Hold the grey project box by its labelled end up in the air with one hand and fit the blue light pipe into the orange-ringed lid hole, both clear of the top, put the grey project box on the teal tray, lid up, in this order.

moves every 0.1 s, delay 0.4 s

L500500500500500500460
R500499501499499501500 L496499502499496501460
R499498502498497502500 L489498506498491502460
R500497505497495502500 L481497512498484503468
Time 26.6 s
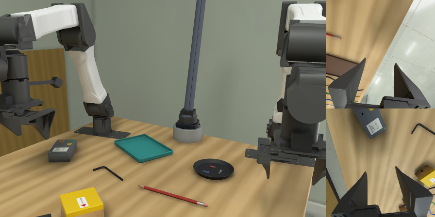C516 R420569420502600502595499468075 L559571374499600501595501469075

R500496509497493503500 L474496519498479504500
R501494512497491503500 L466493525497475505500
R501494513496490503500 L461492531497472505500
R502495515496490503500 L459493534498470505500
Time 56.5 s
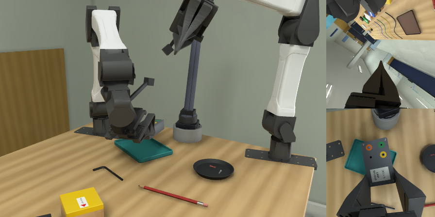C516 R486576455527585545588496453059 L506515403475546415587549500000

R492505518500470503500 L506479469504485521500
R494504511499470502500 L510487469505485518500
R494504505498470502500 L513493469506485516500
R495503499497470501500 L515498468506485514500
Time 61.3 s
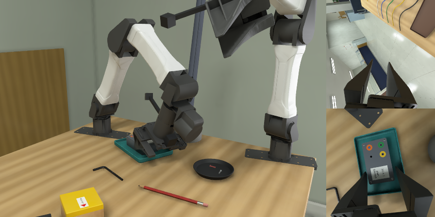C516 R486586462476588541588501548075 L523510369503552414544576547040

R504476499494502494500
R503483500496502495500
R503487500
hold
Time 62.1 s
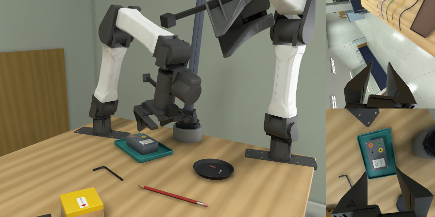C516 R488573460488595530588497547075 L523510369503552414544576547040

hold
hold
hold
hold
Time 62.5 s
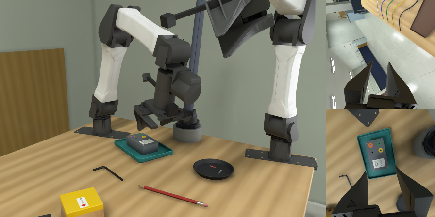C516 R488573460488595530588497547075 L523510369503552414544576547040

hold
hold
hold
hold
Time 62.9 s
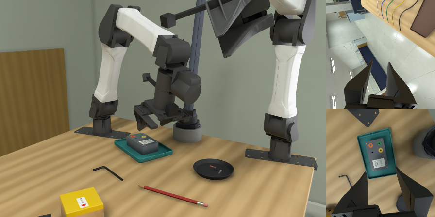C516 R488573460488595530588497547075 L523510369503551414544576547040

hold
hold
hold
hold
hold
hold
hold
hold
hold
hold
hold
hold
hold
hold
hold
hold
hold
hold
R503492500
done
